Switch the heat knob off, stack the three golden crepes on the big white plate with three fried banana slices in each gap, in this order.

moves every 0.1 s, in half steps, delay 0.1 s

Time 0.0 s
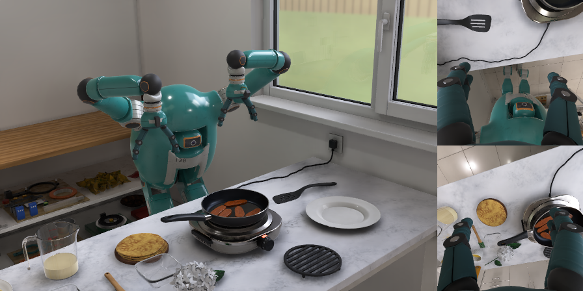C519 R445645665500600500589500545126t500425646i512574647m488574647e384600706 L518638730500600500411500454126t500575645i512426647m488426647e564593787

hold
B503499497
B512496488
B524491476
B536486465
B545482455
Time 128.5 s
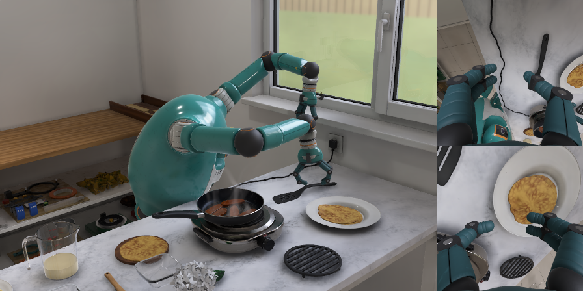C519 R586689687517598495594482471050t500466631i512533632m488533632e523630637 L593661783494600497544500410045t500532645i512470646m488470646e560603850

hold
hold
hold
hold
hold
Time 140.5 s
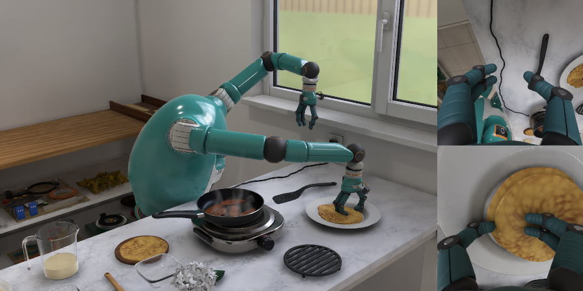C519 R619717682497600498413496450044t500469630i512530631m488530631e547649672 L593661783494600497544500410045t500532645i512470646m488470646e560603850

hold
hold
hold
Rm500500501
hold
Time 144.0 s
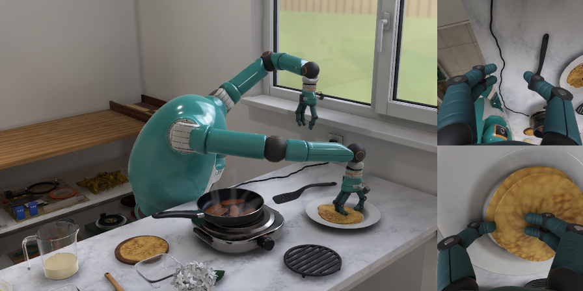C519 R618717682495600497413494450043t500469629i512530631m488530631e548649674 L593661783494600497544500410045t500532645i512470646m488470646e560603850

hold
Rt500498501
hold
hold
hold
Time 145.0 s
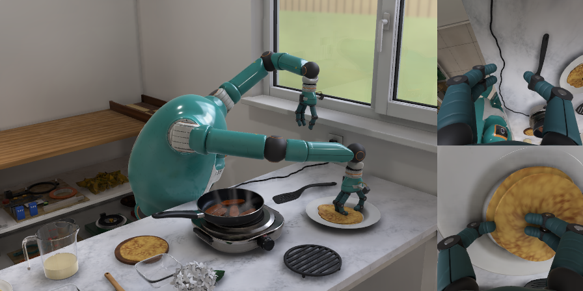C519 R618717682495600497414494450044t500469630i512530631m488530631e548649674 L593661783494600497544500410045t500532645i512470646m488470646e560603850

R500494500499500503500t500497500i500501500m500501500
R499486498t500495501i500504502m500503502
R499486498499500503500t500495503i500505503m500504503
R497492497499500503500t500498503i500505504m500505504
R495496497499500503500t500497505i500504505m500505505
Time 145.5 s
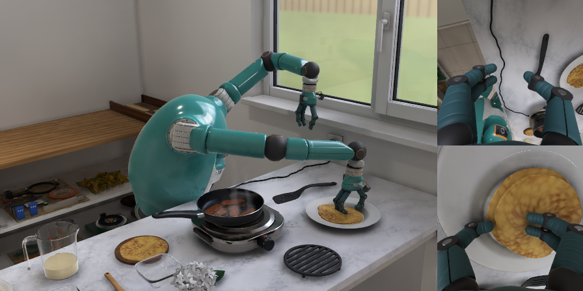C519 R618715682493600496414492450052t500464632i512534633m488533633e548648675 L593661783494600497544500410045t500532645i512470646m488470646e560603850

R495498497i500503504m500504504
R497500497t500498504i500503504m500503504
R497500497
R497502499
R500504500
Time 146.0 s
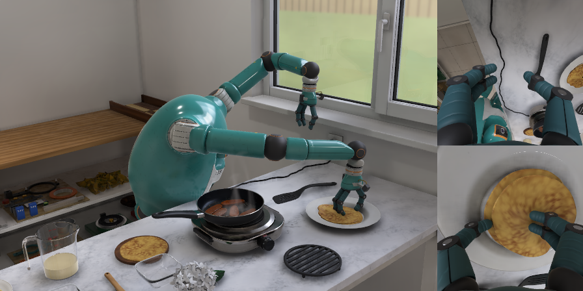C519 R617714681493600495414491450060t500462637i512539639m488539639e548648674 L593661783494600497544500410045t500532645i512470646m488470646e560603850

Rt500499501
hold
Rt500498501
hold
hold
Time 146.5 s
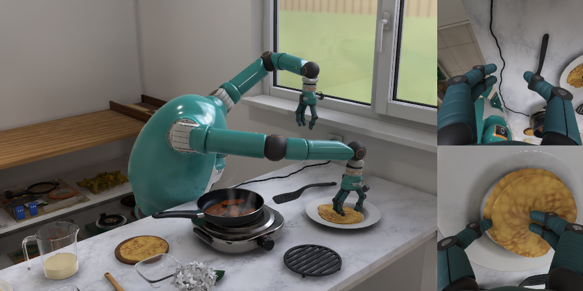C519 R617715681493600496414491450061t500461638i512539639m488539639e548648674 L593661783494600497544500410045t500532645i512470646m488470646e560603850

R500502500
Rt500499500
hold
hold
hold
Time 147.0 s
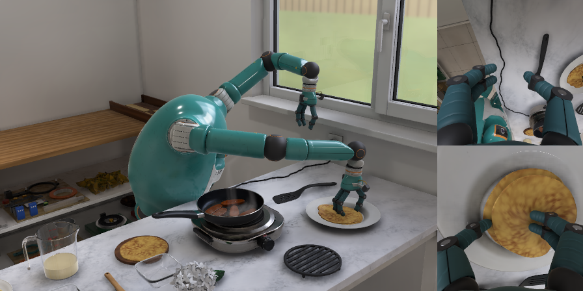C519 R617715681493600496414491450061t500461638i512539639m488539639e548648674 L593661783494600497544500410045t500532645i512470646m488470646e560603850

hold
hold
hold
hold
hold
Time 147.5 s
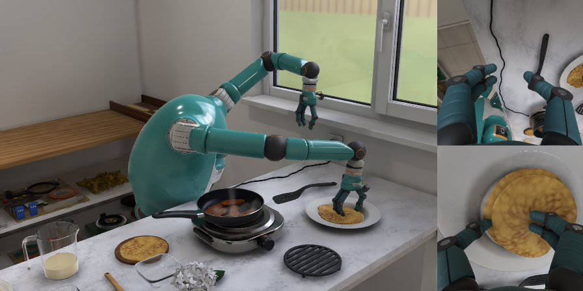C519 R617715681493600496414491450061t500461638i512539639m488539639e548648674 L593661783494600497544500410045t500532645i512470646m488470646e560603850

Rt500498500
hold
hold
Rt500499500
hold
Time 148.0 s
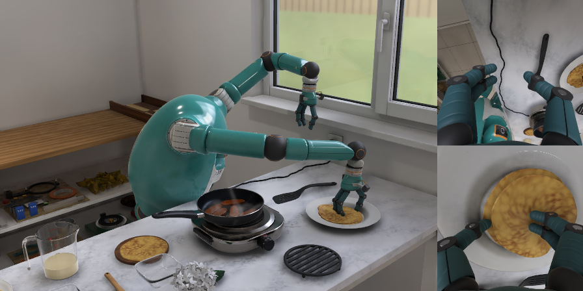C519 R617715681493600496414491450062t500460638i512539639m488539639e548648674 L593661783494600497544500410045t500532645i512470646m488470646e560603850

hold
hold
hold
Rt500500501
Rt500500501
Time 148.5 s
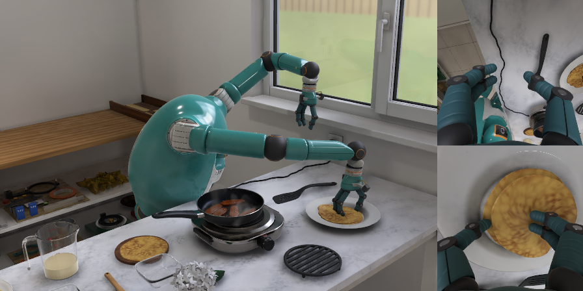C519 R617715681493600496414491450062t500460638i512539639m488539639e548648674 L593661783494600497544500410045t500532645i512470646m488470646e560603850

hold
hold
hold
Rt500499500
hold
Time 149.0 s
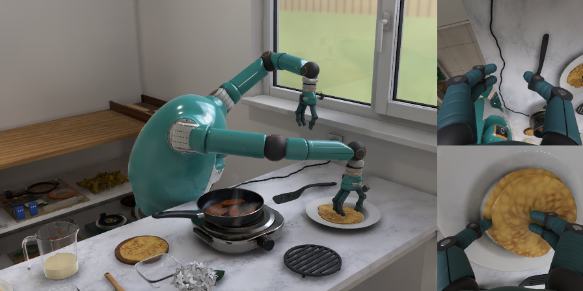C519 R617715681493600496414492450061t500461639i512539639m488539639e548648674 L593661783494600497544500410045t500532645i512470646m488470646e560603850

hold
hold
hold
hold
hold
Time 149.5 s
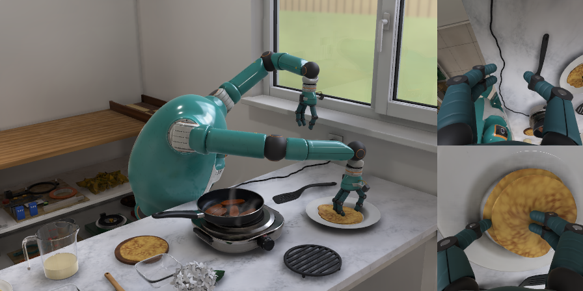C519 R617715681493600496414491450061t500460638i512539639m488539639e548648674 L593661783494600497544500410045t500532645i512470646m488470646e560603850

hold
hold
Rt500501499i500498499m500499499
R500500500499500503500t500503497i500496496m500497496
R499502498t500502500i500498500m500498500
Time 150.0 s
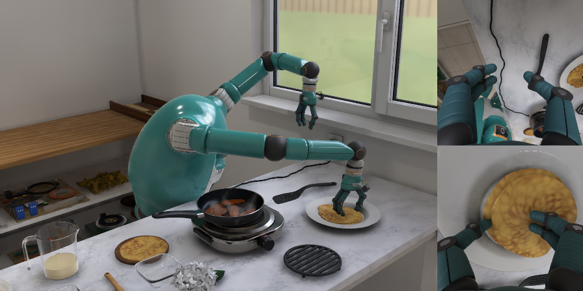C519 R617715681493600496414491450061t500461638i512539639m488539639e548648674 L593661783494600497544500410045t500532645i512470646m488470646e560603850

R497504499499500503500t500504499i500497500m500497500
R497506499499500503500t500507499i500496500m500495500
R497508499497500503500i500495499
R497508499497500503500t500504499
R497508499t500502499i500498499m500498499
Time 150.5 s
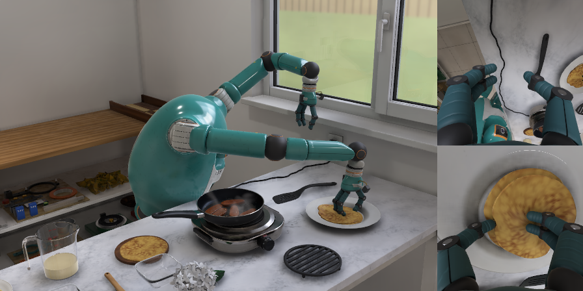C519 R617716681490599494414489450047t500468635i512533637m488533637e549649677 L593661783494600497544500410045t500532645i512470646m488470646e560603850

hold
R500506500500500500500i500499498m500498498
R502506499503500497500t500501499i500499498
R503506501504500494500i500499498m500499498
R503504501504500492500t500501498i500498498m500499498
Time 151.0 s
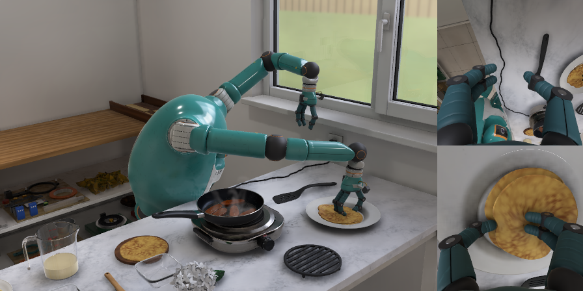C519 R617717681492600495414490450043t500470633i512531635m488530635e548649675 L593661783494600497544500410045t500532645i512470646m488470646e560603850

R503504501504500492500m500499498
R503502501504500494500i500498498m500498498
R501502502t500504496i500495496m500495496
R498502501
R497500499t500506497i500494497m500494497
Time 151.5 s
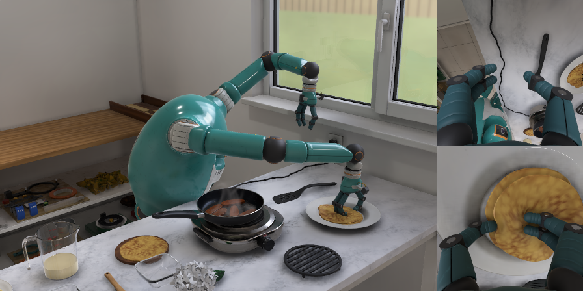C519 R617717682496600498413495450037t500473630i512527631m488527631e547649670 L593661783494600497544500410045t500532645i512470646m488470646e560603850

R497500497499500503500
R497500497
R497498499497500505500t500502500i500498500m500498500
R497498499497500505500t500502500i500498500m500498500
R498500501t500502500i500498500m500497500
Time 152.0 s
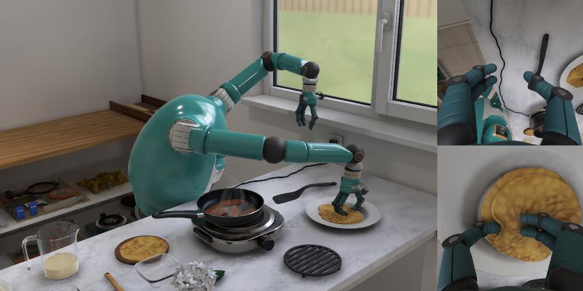C519 R617717681494600497414493450028t500477628i512522629m488523629e547649671 L593661783494600497544500410045t500532645i512470646m488470646e560603850

Rt500503500i500497500m500497500
Ri500497500m500497500
Rt500503502i500497502m500497502
Ri500497502m500497502
Rt500503501i500496501m500496501
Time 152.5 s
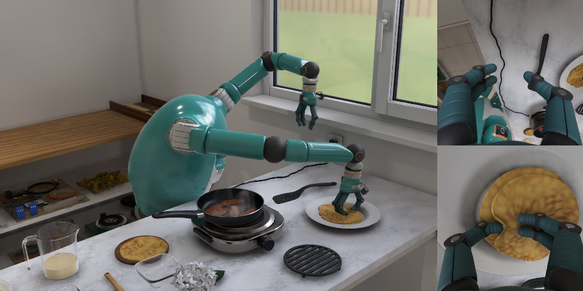C519 R616717681493600496414492450021t500481628i512519629m488519629e547649672 L593661783494600497544500410045t500532645i512470646m488470646e560603850

Rt500503500i500495500m500495500
Rt500499500i500499500m500499500
Rt500502499i500498499m500498499
Rt500504497i500497498m500497498
Rt500505497i500496498m500496498
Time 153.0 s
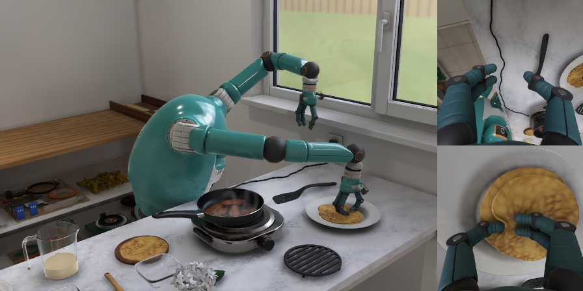C519 R616717681493600496414492450014t500483629i512515630m488515630e547649672 L593661783494600497544500410045t500532645i512470646m488470646e560603850

hold
Rt500502500i500497500m500497500
Rt500502500i500498500m500498500
Rt500502500i500498500m500498500
Rt500501500
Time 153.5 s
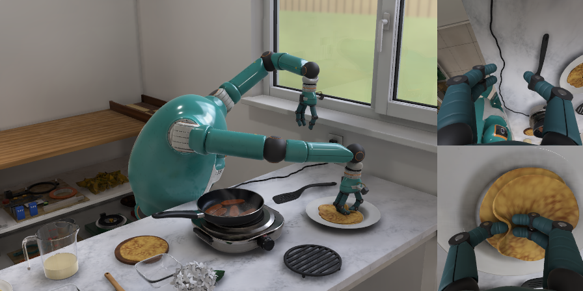C519 R616717681493600496414492450006t500488627i512511629m488511629e547649672 L593661783494600497544500410045t500532645i512470646m488470646e560603850

Rt500500501i500499501m500499501
Ri500500501m500500501
Rt500500501
Rt500500501
hold
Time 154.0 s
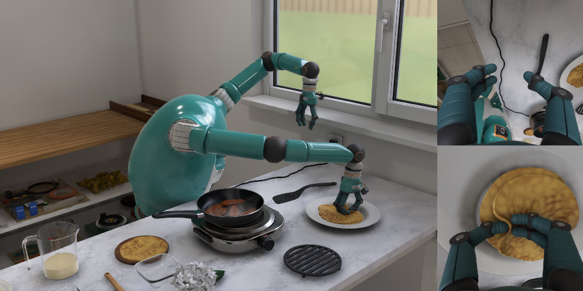C519 R616717681493600496414492450004t500488628i512510630m488510630e547649672 L593661783494600497544500410045t500532645i512470646m488470646e560603850

hold
hold
hold
hold
hold
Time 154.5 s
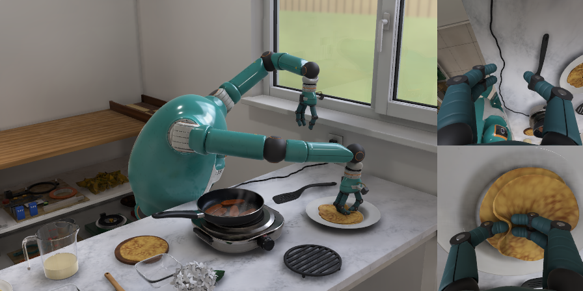C519 R616717681493600496414492450004t500488629i512510630m488510630e547649672 L593661783494600497544500410045t500532645i512470646m488470646e560603850

hold
hold
Ri500500501m500500501
hold
hold
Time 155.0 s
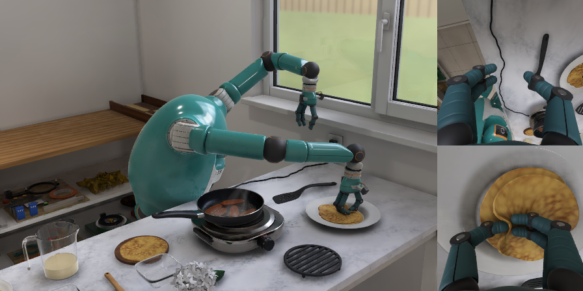C519 R616717681493600496414492450004t500488629i512510630m488510630e547649672 L593661783494600497544500410045t500532645i512470646m488470646e560603850

hold
hold
hold
hold
hold
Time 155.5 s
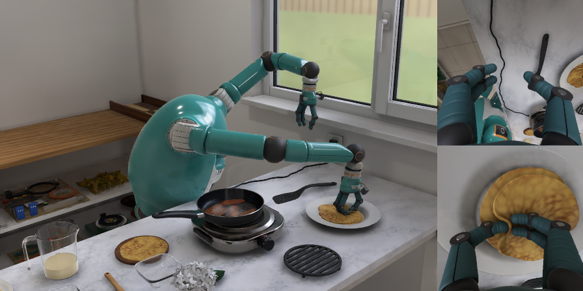C519 R616717681493600496414492450004t500488629i512510631m488510631e547649672 L593661783494600497544500410045t500532645i512470646m488470646e560603850

hold
hold
R499502498501500497500
R497502499503500495500t500499501i500501500m500501500
R495502497503500495500t500496501i500505500m500505500
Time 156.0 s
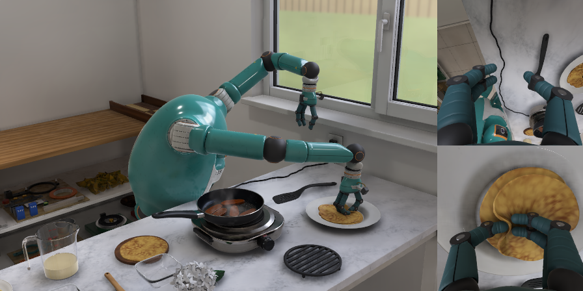C519 R616717681493600496414492450004t500488629i512510631m488510631e547649671 L593661783494600497544500410045t500532645i512470646m488470646e560603850

Ri500504500
R497502497i500504500
R495502497t500501500i500500501m500500501
R495500497499500503500m500500501
R497500497t500504499i500498500m500498500
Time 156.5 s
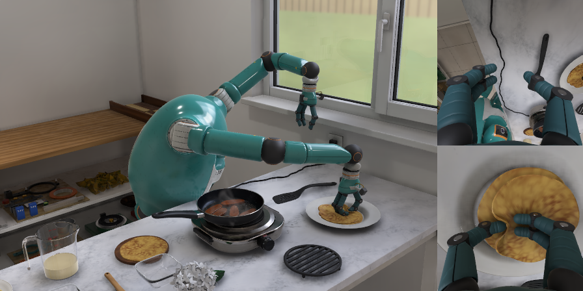C519 R615717680496600497413495450011t500485629i512513630m488513630e545649667 L593661783494600497544500410045t500532645i512470646m488470646e560603850

R497500499497500505500t500505497i500497498m500497498
R497500497496500508500t500505497i500497498m500496498
Ri500497499
R500500500499500503500t500503500
hold
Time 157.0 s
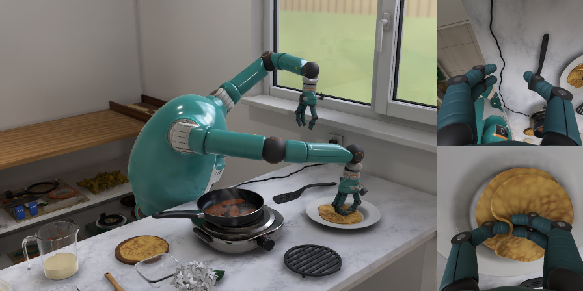C519 R614717680491599495414490450001t500491627i512509629m488509629e547649670 L593661783494600497544500410045t500532645i512470646m488470646e560603850

Rt500502500i500498500m500498500
Rt500502500
Ri500498500m500498500
Rt500502500m500498500
Rt500502499i500498499
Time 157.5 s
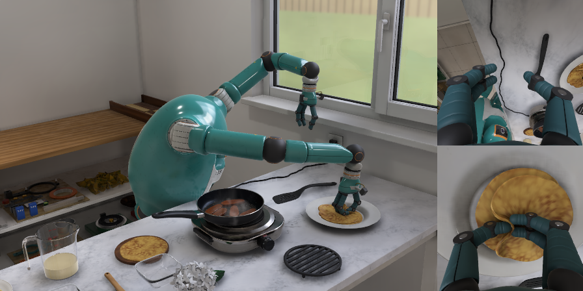C519 R615717680491599495414489450000t500493627i512507629m488508629e547649671 L593661783494600497544500410045t500532645i512470646m488470646e560603850

Ri500498499m500498499
Rt500502499
Rm500498499
hold
hold
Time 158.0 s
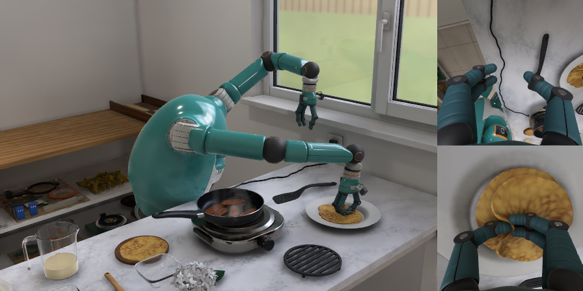C519 R615717680491599495414489450000t500494627i512507629m488507629e547649671 L593661783494600497544500410045t500532645i512470646m488470646e560603850

hold
hold
Ri500498500
hold
hold
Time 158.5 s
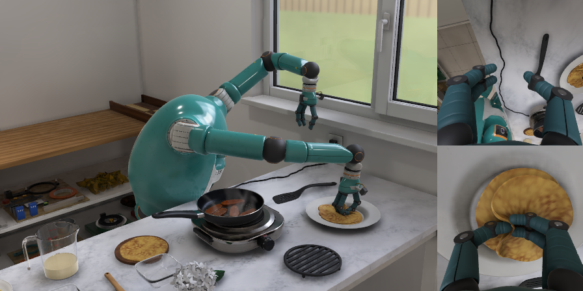C519 R615717680491599495414489450000t500494627i512507629m488507629e547649670 L593661783494600497544500410045t500532645i512470646m488470646e560603850

Rt500502499i500498499m500498499
hold
hold
hold
hold
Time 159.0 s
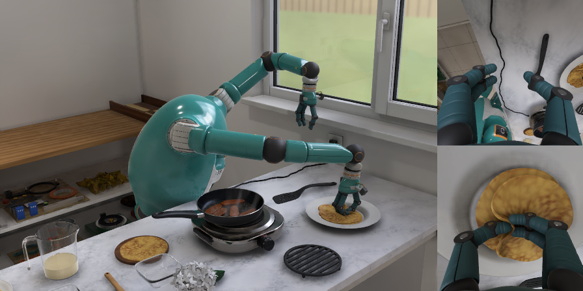C519 R615717680491599495414489450000t500494627i512506629m488507629e547649670 L593661783494600497544500410045t500532645i512470646m488470646e560603850

hold
hold
hold
hold
hold
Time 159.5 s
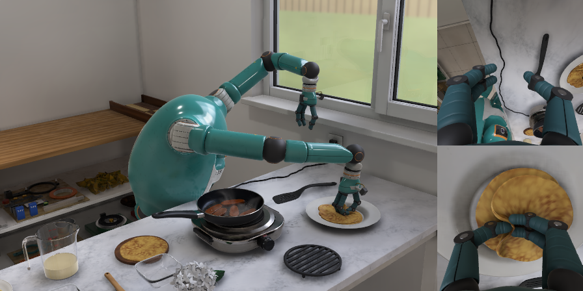C519 R615717680491599495414489450000t500494627i512506629m488507629e547649670 L593661783494600497544500410045t500532645i512470646m488470646e560603850

hold
hold
hold
hold
hold
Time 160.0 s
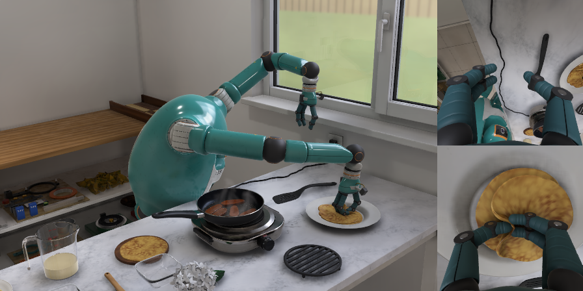C519 R615717680491599495414489450000t500494627i512506629m488507629e547649670 L593661783494600497544500410045t500532645i512470646m488470646e560603850

hold
hold
hold
hold
hold
